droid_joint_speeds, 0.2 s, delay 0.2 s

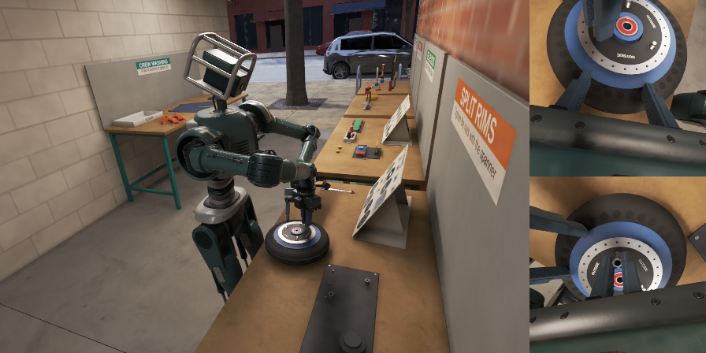R joints 97 26 -116 114 -93 66 -150, 368 -73 100, -1 1 -100, 83 -55 -1, 12. L joints 61 42 -100 125 -139 35 -162, 318 -18 72, 16 -71 -69, -98 -22 0, 70. Torso joints 487. Base. Camera 630 -1032 749, -36 83 -41, 93 37 -8

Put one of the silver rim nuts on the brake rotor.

[-0.04, 0.03, 0.05, 0.01, -0.05, 0.05, 1.40, 1.00, 0.00, 0.00, 0.00, 0.00, 0.00, 0.00, 0.00, 0.36, -0.001, 0.000, 0.000, 0.00]
